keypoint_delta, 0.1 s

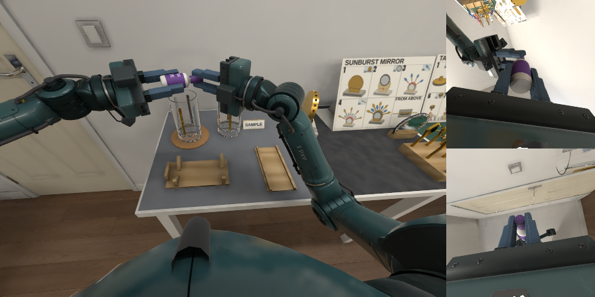R -59 150 385, -86 -2 51, -2 100 2, 16. L -108 147 364, 92 0 40, -36 -46 81, 31. Base. Head -8 45. Camera 464, 0 71 71, 100 0 0

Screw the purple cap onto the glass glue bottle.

R499493500501530503503499501 L501500499507494483490514521 B500500500 E500500
